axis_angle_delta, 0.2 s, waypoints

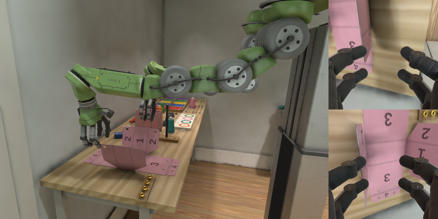R 568 -67 185, 0 42 -91, 0 91 42, 45, tips 18 -31 146, 18 30 147, -18 30 147, -18 -30 146. L 677 217 171, -3 -31 -95, 8 95 -31, 45, tips 19 31 147, 18 -30 147, -18 -31 147, -18 30 147. Base. Camera 277 900 487, 20 -95 -25, -98 -21 2

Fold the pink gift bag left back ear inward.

right position: 0.0 -0.2 0.0; rotation: -0.82 0.57 0.09 0.5; gripper: 4.6; index: 0.0 0.0 0.0; middle: 0.0 0.0 0.0; ring: 0.0 0.0 0.0
left position: 0.0 -0.2 0.0; rotation: 0.73 0.27 0.63 0.3; gripper: 4.6; thumb: 0.0 0.1 0.0; index: 0.0 0.0 0.0; middle: 0.0 0.0 0.0; ring: 0.0 0.0 0.0
base: -5.8 -6.6 2.8
